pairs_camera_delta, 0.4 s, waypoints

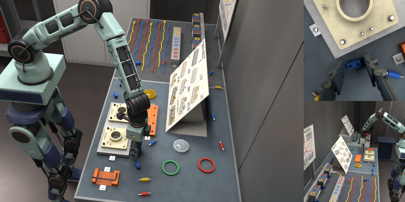R -65 209 1170, -6 71 70, 29 -66 70, 43. Base. Camera 1001, 4 -71 -70

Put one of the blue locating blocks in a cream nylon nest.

position x=+0 y=+1 z=+1 rotation rx=+0.0 ry=+0.0 rz=-0.1 grip=-32 | base forward=+0 left=+0 turn_left=+0.0
